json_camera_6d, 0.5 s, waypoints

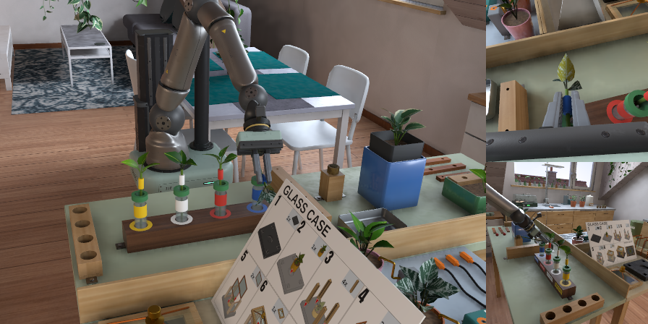R 52 41 1307, 11 93 -36, -98 4 -19, 12. Camera 711, 4 -91 -41
{"arm": {"position": [0.052, 0.041, 1.307], "rotation": [0.165, -0.370, -0.914, -0.980, 0.045, -0.194], "gripper": 0.012}}

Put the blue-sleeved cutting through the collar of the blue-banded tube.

{"arm": {"position": [0.051, -0.010, 1.298], "rotation": [0.145, -0.384, -0.912, -0.986, 0.023, -0.166], "gripper": 0.012}}
